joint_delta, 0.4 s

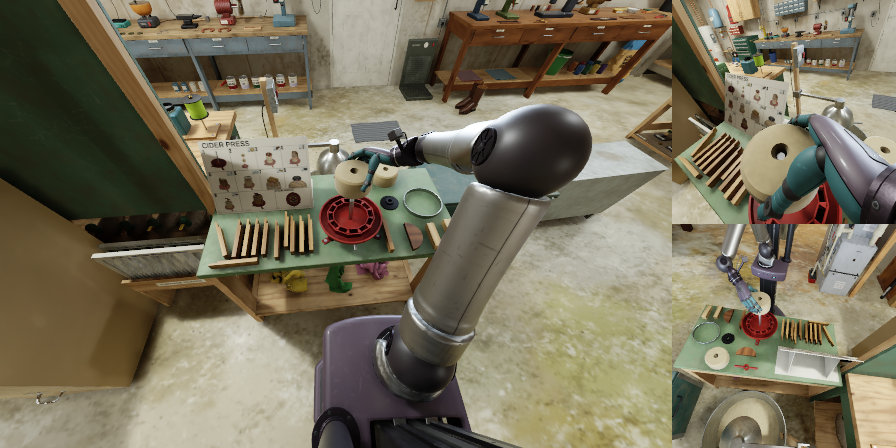R joints 23 29 12 95 61 57 -53, 565 75 286, -22 66 -72, 94 33 1, 96, tips 16 -22 119, 21 113 120, 3 112 123, -13 108 121, -28 104 102. Torso joints 696. Base. Camera 16 151 773, 59 -2 -81, -3 -100 0

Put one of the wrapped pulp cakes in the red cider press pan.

R517613523532557425350500t498530506i499474506m502480503r502485503l500500500 B500500500
